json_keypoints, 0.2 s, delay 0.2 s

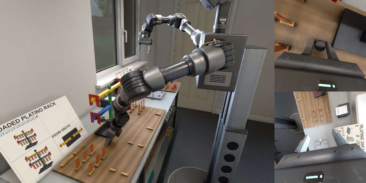R 561 -338 477, 4 38 -92, 100 -8 1, 76. L 591 311 35, 42 0 -91, 1 -100 0, 42. Base. Camera 195 1021 654, 28 -89 -36, -95 -30 1
{"right": {"points": [556.9, -384.3, 588.1, 513.1, -334.7, 477.0, 609.2, -342.3, 477.5]}, "left": {"points": [539.8, 311.0, 144.1, 590.9, 280.5, 35.4, 590.6, 342.3, 35.5]}, "base": [0.0, 0.0, 0.000]}

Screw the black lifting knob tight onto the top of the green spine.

{"right": {"points": [556.9, -384.4, 588.0, 513.0, -334.8, 476.9, 609.1, -342.4, 477.5]}, "left": {"points": [539.9, 311.0, 153.9, 591.0, 301.3, 45.2, 590.8, 321.3, 45.2]}}
